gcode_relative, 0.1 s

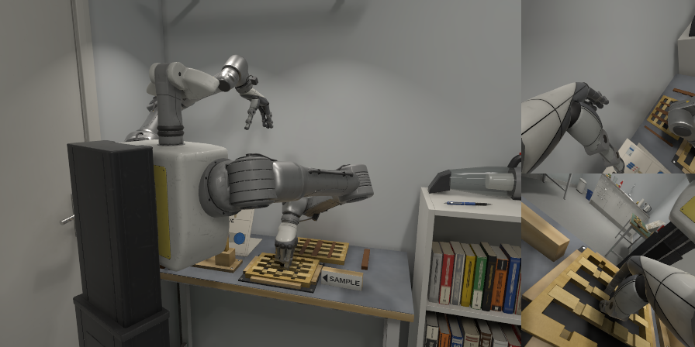R 476 -55 25, -4 1 -100, -93 -35 3, 3, tips 16 37 134, 17 64 135, 7 49 68, -11 47 60. L 571 154 501, 0 0 -100, -100 0 0, 104, tips 9 10 133, 25 -112 135, 6 -113 135, -11 -113 131. Base. Camera -499 -770 602, 74 64 -20, 65 -76 -1

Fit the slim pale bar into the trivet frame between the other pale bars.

T1 G91 G1 X0.0 Y0.3 Z0.6 A0.0 B0.0 C0.0 S6.0
T1 M100 (thumb) -0.1 -1.0 0.0
T1 M100 (index) 0.1 0.9 0.0
